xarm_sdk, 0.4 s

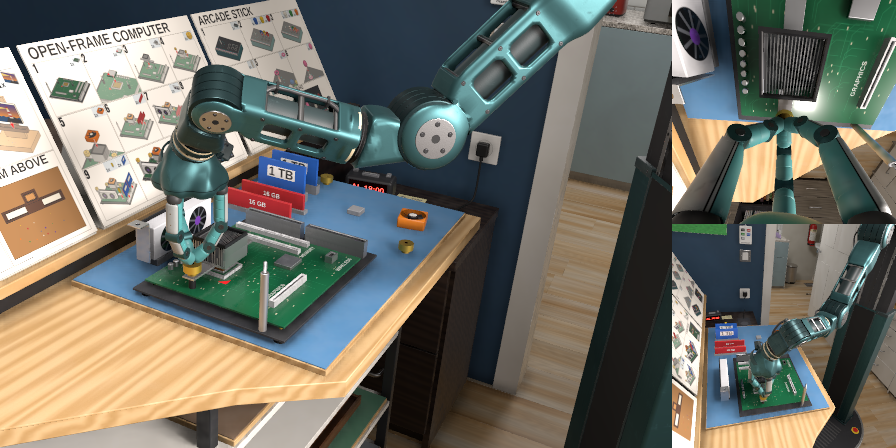R 598 22 91, -1 1 -100, -59 81 1, 0, tips 0 -8 153, 6 4 153, -7 4 153. Base. Camera 478 946 563, -8 -91 -41, -100 5 7
arm.set_servo_cartesian([597.8, 21.5, 90.5, 179.4, 0.0, -144.1])
arm.set_gripper_position(0)
arm.move_thumb(0.0, -7.9, 152.7)
arm.move_index(6.4, 3.7, 153.1)
arm.move_middle(-6.5, 3.8, 153.0)
base.move(0.0, 0.0, 0.0)

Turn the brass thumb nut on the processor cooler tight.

arm.set_servo_cartesian([598.0, 20.2, 84.8, 179.6, 0.2, -98.9])
arm.move_thumb(0.0, -3.7, 150.4)
arm.move_index(1.2, 0.3, 149.8)
arm.move_middle(-0.9, 0.4, 149.6)
